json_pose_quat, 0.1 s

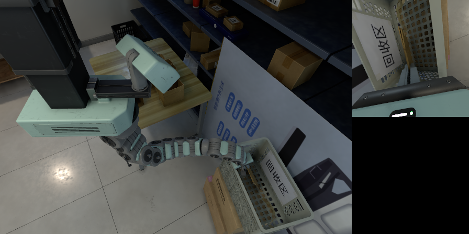R 758 50 838, 45 11 -88, -86 -20 -47, 4. Base. Camera 321 -460 2024, 1 60 -80, 100 -2 0
{"arm": {"position": [0.758, 0.050, 0.838], "rotation": [0.190, -0.760, 0.603, -0.148], "gripper": 0.004}, "base": [0.000, 0.000, 0.000]}

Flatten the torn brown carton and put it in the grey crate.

{"arm": {"position": [0.759, 0.049, 0.833], "gripper": 0.038}}
